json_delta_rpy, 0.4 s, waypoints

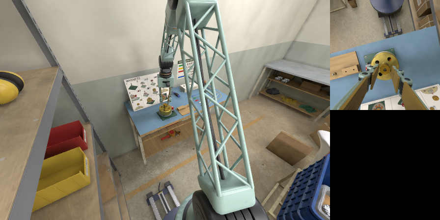R 779 -239 139, -1 1 -100, 39 92 0, 41. Base. Camera 54 168 745, 67 -37 -64, -49 -87 0

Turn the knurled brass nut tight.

{"arm": {"position": {"x": -0.4, "y": 0.3, "z": -0.1}, "rotation": {"roll": 0.1, "pitch": -0.3, "yaw": 37.8}}, "base": {"forward": 0.1, "left": 0.0, "turn_left": 0.0}}
